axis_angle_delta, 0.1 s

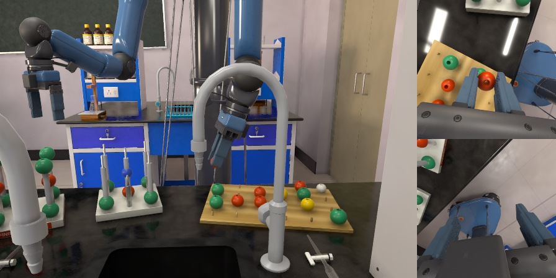R 487 -250 1002, 0 0 -100, -10 -99 0, 94. L 394 235 901, 20 -31 -93, -83 -56 0, 29. Base. Camera 1067 521 1135, -88 -40 -24, -41 91 -1

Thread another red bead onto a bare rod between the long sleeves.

right position: 0.0 0.0 0.0
left position: 2.8 -4.3 0.8; rotation: -0.84 -0.54 0.07 0.5; gripper: 2.3
base: 0.0 0.0 0.0
